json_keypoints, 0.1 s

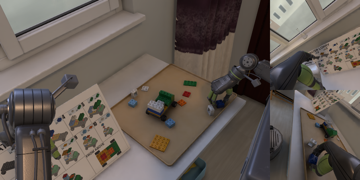R 268 -423 23, 0 1 -100, 75 66 0, 25, tips 15 25 124, 23 65 125, 6 66 125, -10 40 62, -21 40 56. L 532 248 366, 0 0 -100, -100 0 0, 96, tips 15 12 123, 21 -106 124, 4 -106 125, -13 -107 122, -28 -104 102. Base. Camera 116 385 835, 45 -59 -67, -84 -53 -9
{"right": {"points": [268.4, -423.5, 142.8, 251.0, -437.5, 22.7, 285.0, -407.5, 22.9], "thumb": [15.0, 25.1, 124.0], "index": [23.2, 65.1, 125.5], "middle": [6.0, 65.7, 124.7], "ring": [-9.7, 40.0, 62.1], "little": [-21.0, 39.6, 56.0]}, "left": {"points": [532.1, 247.9, 486.1, 473.8, 247.8, 366.2, 589.8, 247.9, 366.0], "thumb": [15.1, 12.0, 123.1], "index": [21.1, -105.6, 124.2], "middle": [4.0, -106.2, 125.3], "ring": [-12.5, -106.9, 121.5], "little": [-28.1, -104.4, 102.2]}, "base": [0.0, 0.0, 0.000]}

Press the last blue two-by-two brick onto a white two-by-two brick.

{"right": {"points": [267.9, -424.4, 146.8, 256.0, -433.5, 26.8, 279.1, -413.2, 26.9], "thumb": [19.0, 60.6, 109.5], "index": [21.0, 45.0, 118.5], "middle": [5.4, 50.4, 117.5], "ring": [-9.7, 40.0, 59.1], "little": [-21.0, 39.6, 54.0]}, "left": {"points": [531.9, 247.9, 486.2, 473.7, 247.8, 366.3, 589.7, 247.8, 366.1]}, "base": [0.1, 0.0, 0.000]}
